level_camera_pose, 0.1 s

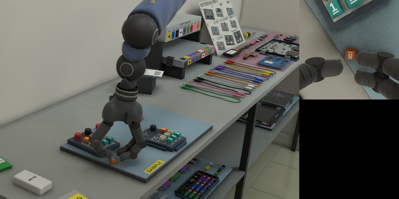R -53 615 1104, -11 99 -4, 91 12 39, 16, tips 0 -20 158, 15 19 160, -15 19 160. Base. Camera 654, 3 37 93, 100 -7 0
R487654526489599496591512539016t500500500i500500500m500500500 B500500500

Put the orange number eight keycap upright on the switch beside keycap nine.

R487655526t500500501i500501500
